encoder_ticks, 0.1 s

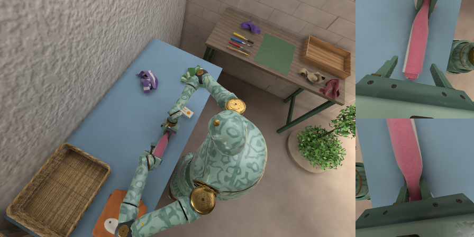R joints 85 41 -106 121 -126 58 -22, 374 -64 22, -1 42 -91, 100 0 -1, 24. L joints 94 52 -104 130 -117 63 -29, 374 109 87, 0 -42 -91, -100 0 0, 85. Torso joints 275. Base. Camera 256 322 1148, 9 -43 -90, -90 -42 12
3014,2511,842,3426,609,2708,1803,24,3112,2635,869,3522,712,2763,1717,85,275,0,0,2048

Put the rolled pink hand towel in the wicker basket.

3013,2511,841,3424,609,2707,1803,21,3086,2621,860,3508,685,2746,1730,85,275,0,0,2048
